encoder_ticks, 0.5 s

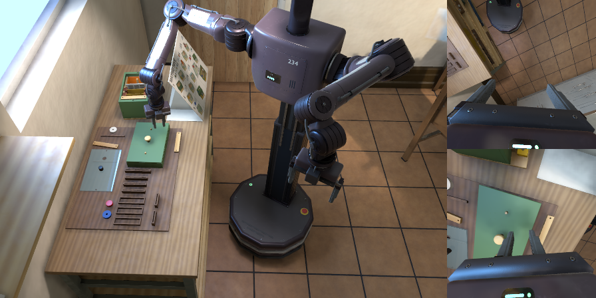R joints 84 97 -121 102 -52 -9 42, 293 -515 977, 3 -4 -100, -77 64 -5, 32. L joints 145 23 -146 73 -84 54 117, 545 286 1404, 0 0 -100, 0 100 0, 110. Torso joints 938. Base. Camera 1151 385 2266, -54 -34 -77, -53 85 -1
3006,3153,673,3211,1458,1946,2529,32,3699,2311,391,2880,1090,2659,3382,110,938,0,0,2048

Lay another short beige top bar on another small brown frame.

2959,3100,636,3286,1512,1902,2840,32,3699,2311,392,2880,1090,2659,3382,110,938,0,0,2048
